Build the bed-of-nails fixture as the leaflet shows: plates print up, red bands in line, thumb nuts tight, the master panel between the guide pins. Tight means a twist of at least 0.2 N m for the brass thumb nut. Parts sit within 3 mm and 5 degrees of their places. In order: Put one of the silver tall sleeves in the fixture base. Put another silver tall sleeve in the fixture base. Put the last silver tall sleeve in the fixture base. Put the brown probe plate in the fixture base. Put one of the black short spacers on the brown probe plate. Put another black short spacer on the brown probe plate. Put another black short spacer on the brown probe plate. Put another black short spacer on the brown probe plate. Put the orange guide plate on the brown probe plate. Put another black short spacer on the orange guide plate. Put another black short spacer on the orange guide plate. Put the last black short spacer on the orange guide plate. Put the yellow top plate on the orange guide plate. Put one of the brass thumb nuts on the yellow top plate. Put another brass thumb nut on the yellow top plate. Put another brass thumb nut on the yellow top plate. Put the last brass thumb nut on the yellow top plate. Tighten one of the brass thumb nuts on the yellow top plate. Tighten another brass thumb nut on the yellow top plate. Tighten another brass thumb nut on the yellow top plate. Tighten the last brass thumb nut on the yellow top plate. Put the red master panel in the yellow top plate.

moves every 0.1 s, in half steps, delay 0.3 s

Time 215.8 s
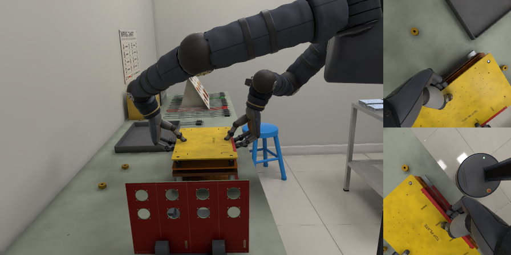C517 R528586493418556494554581520000t516537623i521555626m503551624r488549621l472548609e593552553 L488586494587549505549414486000t515460624i521445625m505448625r487449621l472446610e505512429

R500498500500500496500
hold
L502504499
R500498500502500495500t500530486i498478490m501494497r500494497 L502506499501500506500t501470486i498523489m500503498r501504498l502504499
R497496499t500511496i499492497m501498499r500498499 L502504499t500489496i499508497m500501499r500501500l501502499
Rt500499500i500501500m500501500r500501500l500501500 Lt500501500i500499500m500499500r500499500l500499500
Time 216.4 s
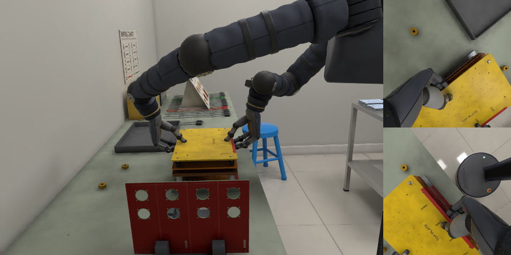C517 R528587493418556494554582520000t516537623i521555626m503551624r488550622l472548609e593552553 L488586494587549505550414485000t515460624i521446625m505448625r487449621l472446610e505512429

R497496499t500498500i500501500m500502500r501502500l499502500 L504502498t500502500i500499500m500498500r500498500l500498500
R497496499t500497500i500501500m499503500r501503500l500503500 Lt500503500i500498500m500496500r500496500l500497500
R500496500t500496500i500501499m500504499r500504500l500505500 L499502498t500503500i500498499m500494500r500495500l501497500
R504498500t499495500i500503498m500507500r500505499l500514501 L495502498t500504500i500497499m500490500r500492500l500492500
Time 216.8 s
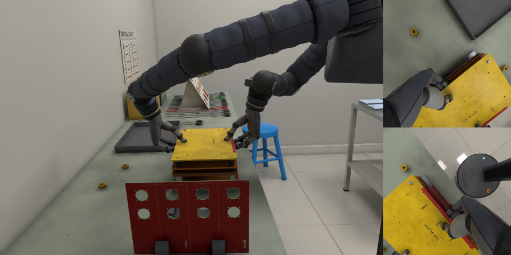C517 R528586493418557495555581520005t516536624i521558627m503553625r488551622l472549609e592551553 L488586494586550505550415485002t515462624i521443626m505448625r487448622l472445610e505512429

R511502500t499499501i500502498r500504499l500511500 L485504500t500504500m500489501r500494500l500493499
R515504500m501503501r499506500 L476508500t500502500i500499500m499488501r500492501
R522504501i500499499r499505500l500502500 L471510498t500500501m499488502l500499499
R529494500r499503500l500501500 L470498500m499491502r501498500
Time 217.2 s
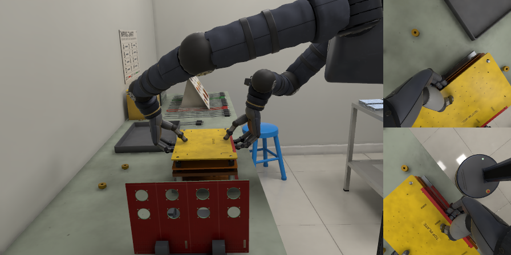C517 R528586493419558495556580520014t516531624i521562626m503559624r488557622l472559610e592551552 L487586494585552505552416485009t515467624i521440625m505446623r487444621l473439610e504511428

R526458499i500497499e500500500 L477460502t500499500m499494503
R517428499i500498501e478482501 L487426499m500503501r500501500
R508446499i500499501e475478502 L495444498m500506500
L497480497
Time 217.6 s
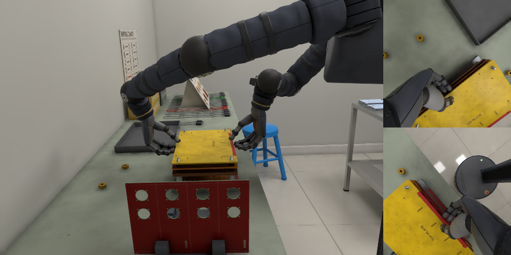C517 R533585493419558495556580520014t515532625i521562625m504561625r487562621l472563609e594552553 L481586495586552505552416485016t515468625i521439625m504434625r488438621l473437609e505513434

hold
R498500501
L503500501
hold
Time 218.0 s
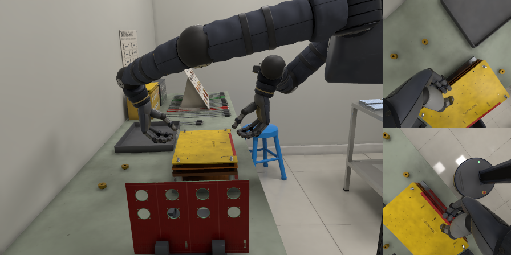C517 R535576492419558495556580520013t515532625i521561625m504561625r487562621l472563609e591550554 L479576494585552505552416485013t515467624i521439625m504439626r487439621l473437609e504507432

hold
R500498500
R500498500
hold
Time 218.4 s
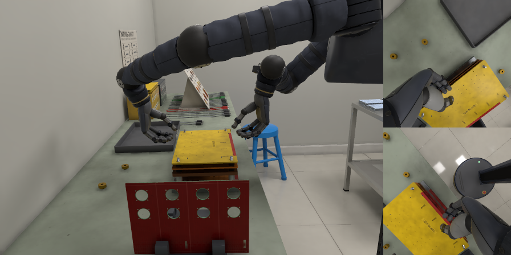C517 R535576492419558495556580520013t515532625i521561625m504561625r487562621l472563609e590549554 L480576494585552505552416485013t515467624i521439625m504439625r487439621l473437609e504507432

hold
Lt500501501i500498501
Lt500511502i501487503m500493501r501505497l500501500
Lt500526503i502473503m501478503r502518484l504512494
Lt500538500i502466500m502466502r503523464l507525477
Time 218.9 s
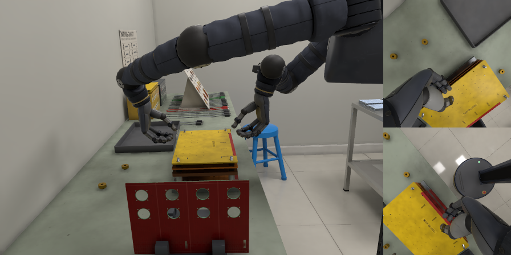C517 R535575492419558495556580520013t515532625i521561625m504561625r487562621l472563609e590549554 L480576494585552505552416485013t515467624i521439625m504439625r487439621l473437609e504507432

Lt500534497i502469496m502467500r502514454l506522462
Lt500521496m502475497r501503466l501510461
Lm501487497l500500475
Lr500500496l500499489
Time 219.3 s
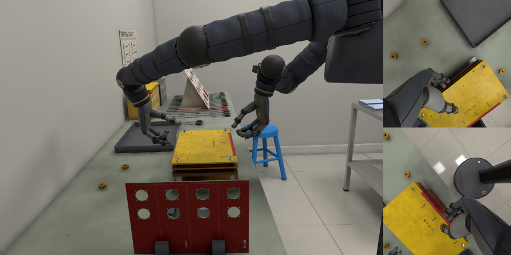C517 R535576492419558495556580520013t515532625i521561625m504561625r487562621l472563609e590549554 L480576494585552505552416485073t515498627i523407628m505412629r490461594l479457594e504507432

Lr500499496l500500496
Rt500499500i500502500 Lr500500498
Rt499490502i501513503m500507502r501495497l501499500 Lr500500498
Rt499474502i501527503m500522503r502482484l504489494 Lr500500499
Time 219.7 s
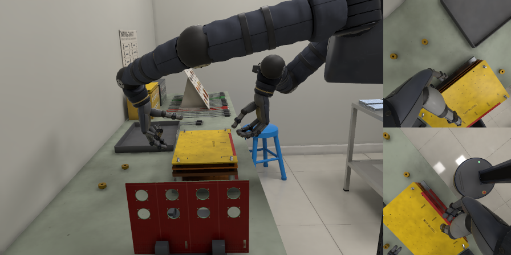C517 R535576492419558495556580520013t515532625i521561625m504561625r487562621l472563609e590549554 L480576494585552505552416485096t515512623i524395624m506394625r490461569l479461561e504507432

Rt500463499i502534500m501531502r503476463l507478478
Rt501466497i502531496m502532500r501485457l506477461
Rm502526497r501498464l502489462
Rr500503482l500499477
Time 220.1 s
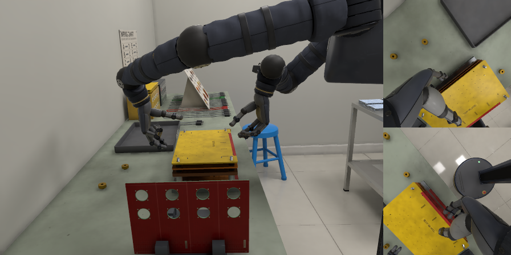C517 R535576492419558495556580520047t514516627i522581629m504575628r489548611l475555606e590549554 L480576494585552505552416485096t515512623i524395624m506394625r490460566l478461560e504507432

Rt500497499r500502494l499503491
Rr500500498l500501496
R497492503t500512501i500492501m500492500l500500496 L496496495t500487501i500508501m500508500
R494478511495504498500t500516501i500488501m500488500e486476517 L490490487499500503500t500484501i500512501m500512500
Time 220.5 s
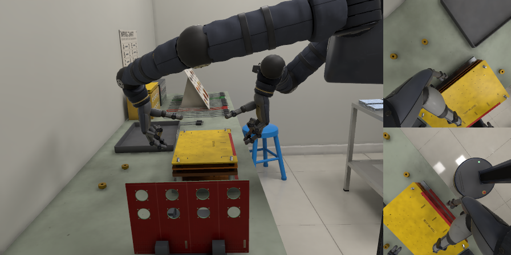C517 R535576492419558495556580520096t515489623i524605625m506606626r490540568l479539564e590549554 L480576494585552505552416485096t515512623i524395624m506394625r490460566l478461560e504507432

R484470527483512492500t500515501i500487500m500488500e480458539 L475492469497500508500t500486501i500513500m500512500
R469468549471524484500t500512500i500490500m500488500e488448560 L457504447495498518500t500488500i500510500m500512500e494482468
R463472560462532480500t500514500i500489500m500488500e499444571 L445516430493496527500t500486500i500511500m500512500e496480451
R464478562458536479500t500513500i500488500m500488500e513456564 L442522425492494532500t500487500i500512500m500512500e499482444
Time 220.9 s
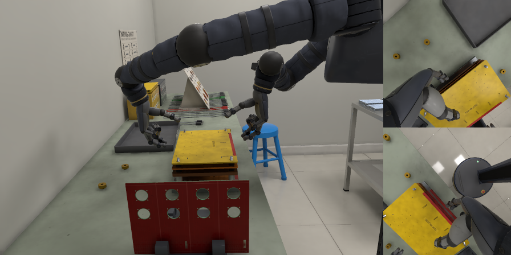C517 R534572494420559495558580516080t515501624i524595626m506597625r490540567l478539560e589547555 L478575492585553504553417486080t515499624i524405626m506403625r490460566l478461560e504507431

R470488561458540479500t500511500i500489500m500488500 L444524424492494536500t500489500i500511500m500512500
R476500559461540480500t500502500i500490500m500488500 L444524424491492539500t500498500i500510500m500512500
R481508556462542480500t500502500i500495500m500495500 L445524426492492541500t500498500i500505500m500505500
R485512555465542481500t500502500i500496500m500496500 L445526426490492542500t500498500i500504500m500504500
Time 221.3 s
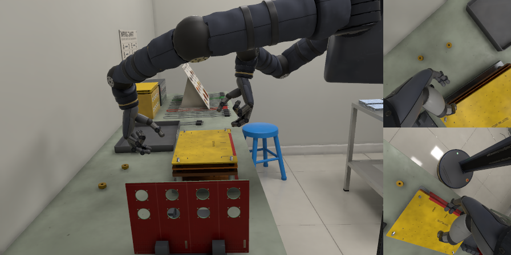C517 R527567507428569496568570478050t515516625i524581626m506582626r490540567l478539560e589536569 L465580477572570504570429492051t515484624i524419626m506418625r490460566l478461560e503503421

R486516552467544480500t500499500i500499500m500499500 L445526426493490543500t500497500e508486450
R486518552467546480500t500504499i500496499m500496499r500500499e532524503 L445528426495490542500t500497499i500504499m500503499e510492454
R490518551470546481500t500502500i500499500m500499500e530528498 L445528426495490542500t500499500i500501500m500501500e511502460
R491518548471548480500t500506499i500497499m500498499 L447530425494490540500
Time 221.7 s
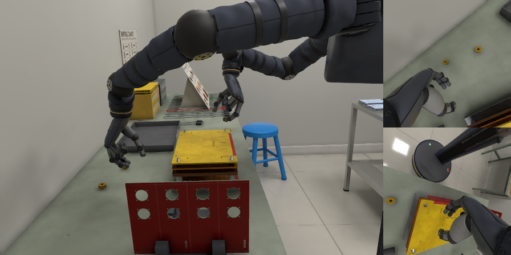C517 R523570519438579496564547439039t515519625i524573626m506574626r490540567l478539560e597539574 L452586461546589502589454501039t515481625i524427626m506426625r490460566l478461560e504501408

R490518546472548482500t499500500i500501500m500501500 L446528428497492537500
R491522548474550481500t500499500 L447528430497492532500i500499500
R491522548476552480500 L455524439498492525500
R491522548478552481500 L467518456498494516500
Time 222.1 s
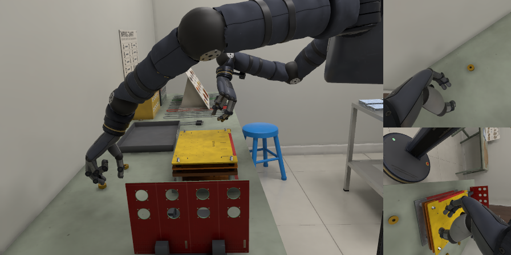C517 R521574531450587497541521411033t515523624i524570625m506571625r490540566l478539559e603544574 L438593444517599501598483509036t515479624i524428626m506428625r490460566l478461560e506501399

R493522547481552482500 L480510476500498509500
R493522547483552481500 L492504492
R493524547483554481500
R492524550486554482500
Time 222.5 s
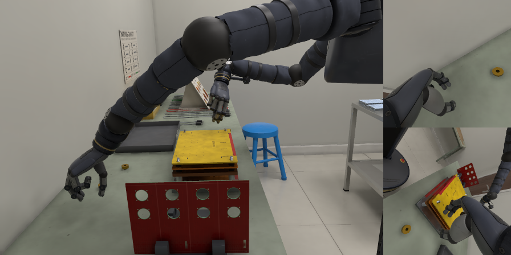C517 R519579541463593498505499400036t515521624i524572625m506572625r490540566l478539559e608547575 L429597433501600500599499514036t515479625i524428625m506428625r490460566l478461560e508505396

R492524550487554482500
R492524550490556483500
R491528552492556482500
R490528557494556481500
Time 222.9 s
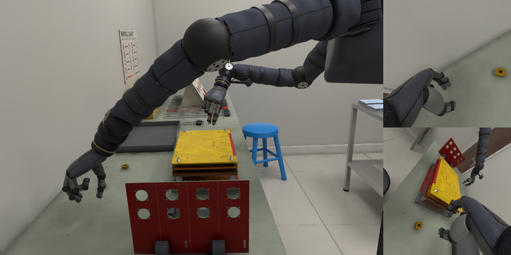C517 R518585552476597498464489408036t515521624i524572625m506572625r490540566l478539559e613549575 L428598432500600501599499513037t515479625i524428625m506428625r490460566l478461560e508505396

R490530561496556482500
R489532564497556484500
R491530559499548487500
R494522544502534490500
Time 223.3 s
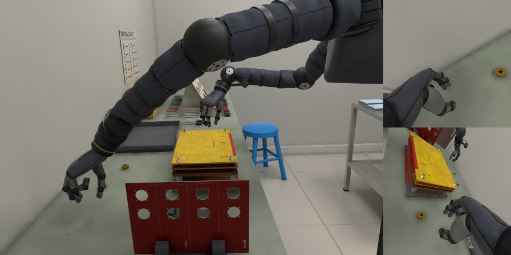C517 R517591564490599499427492432036t515521624i524572625m506572625r490540566l478539559e615550575 L428597432500600500599500513037t515479625i524428625m506428625r490460566l478461560e508505396

R496512526501518493500
R498506510501506497500
hold
R502500499
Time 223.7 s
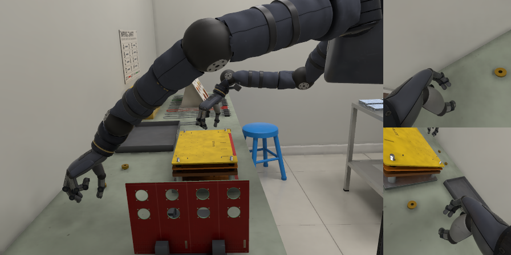C517 R515597576500600500409499459036t515521624i524572625m506572625r490540566l478539559e614550574 L428597432500600500599499513037t515479625i524428625m506428625r490460566l478461560e508505396

hold
hold
hold
L498500501
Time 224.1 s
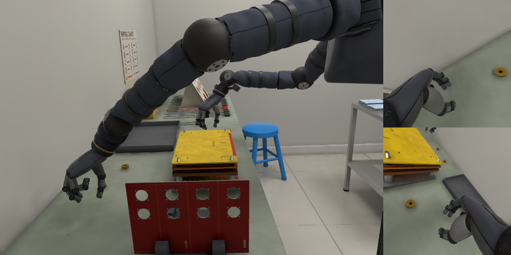C517 R515597576500600500408500460036t515521624i524572625m506572625r490540566l478539559e614550574 L428598432500600500599499514037t515479625i524428625m506428625r490460566l478461560e508505396

hold
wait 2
B500500494
B500500480
R501500502 B500500462
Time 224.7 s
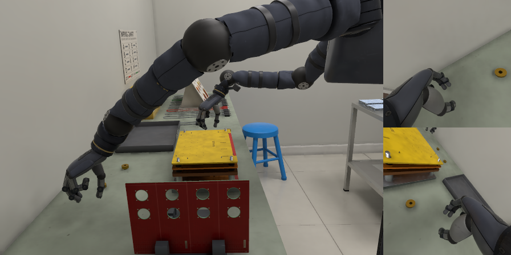C517 R515597576500600500408500460036t515521624i524572625m506572625r490540566l478539559e614550574 L428598432500600500599499513037t515479625i524428625m506428625r490460566l478461560e508506397

L501498506 B500500451
L501498508 B500500449
R503500503500502500500 B500500457
B500500473
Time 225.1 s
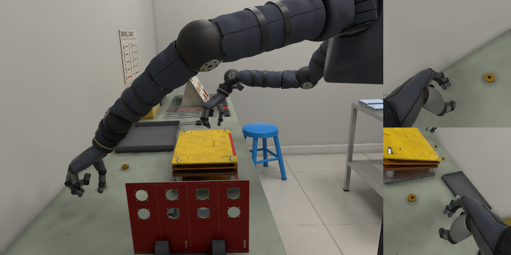C517 R522597582500600500406500465036t515521624i524572625m506572625r490540566l478539559e620550575 L426598443501600501600499508037t515479625i524428625m506428625r490460566l478461560e504506404

R498498495500500500500 L499500492
R495498494
hold
L500500500
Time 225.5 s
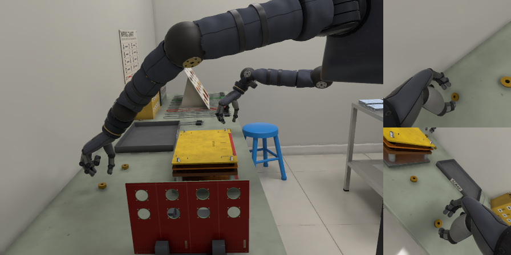C517 R539597596500600500402500478036t515521624i524572625m506572625r490540566l478539559e635550575 L425597471500600500600500495037t515479625i524428625m506428625r490460566l478461560e497506421

hold
hold
hold
hold
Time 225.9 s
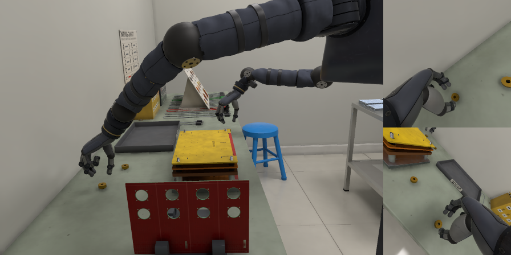C517 R538597595500600500402500478036t515521624i524572625m506572625r490540566l478539559e634550575 L425598470501600500600499495037t515479625i524428625m506428625r490460566l478461560e497506420

R498522501 L500520496
R498542501 L499540494
R498546501 L500546496
R498538501t500504500i500497500m500496500 L500538500t500495500i500505500m500504500
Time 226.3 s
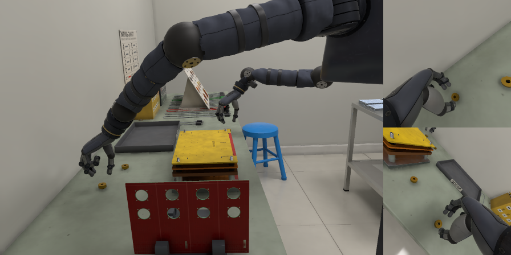C517 R538597595500600500402500478036t515521624i524572625m506572625r490540566l478539559e634550575 L425598470501600500600499495037t515479625i524428625m506428625r490460566l478461560e497506420

R499526498i500496500 L500526500m500505500
R502514499t500504500i500496500m500496500 L500514500t500495500i500505500m500505500
R503506501t500504500i500496500m500496500 L502506499t500495500i500506500m500505500
R500502500i500496500m500496500 L502502499t500496500i500505500m500505500
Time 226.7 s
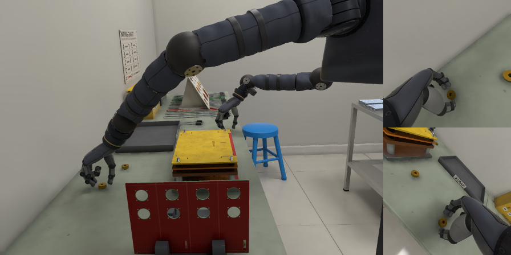C517 R537606595500600500402500478035t515522624i524571625m506572625r490540566l478539559e632552573 L425606469501600500600499495035t515478625i524429625m506429625r490460566l478461560e498511423

Rt500503500i500496500m500496500 L502502499498500501500t500495500i500506500m500505500
Rt499503500i500496500m500496500 Lt500495500i500506500m500505500
Rt499504500i500496500m500496500 Lt500500499i500504500m500500499
R500494500t500499500i500496500m501500500 L500498500t500493498i499503499m500503498r500500499
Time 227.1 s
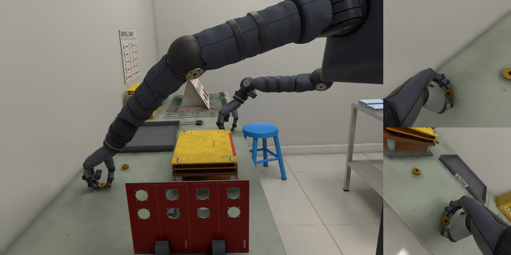C517 R537608595500600500402500478024t516527624i524566625m506566625r490540566l478539559e632552572 L425608469500600500600500495022t515472625i524436626m506435625r490460566l478461560e498513424

R500472500i500495500 L500474500t501486496i498505498m500506497r500500497l501499498
R500448500t500504499i500499500m500498499 L502448499t502481494i498507497m500508497
R501448493t501512497i499498499m499495498r500500499l501500499 L510446498i499508497m500508497r500500497l501499497e496460471
R499462478t501515496i499497498m499493497r500500497l501500497 L524458496500496500500i499509497m500509497r500500497
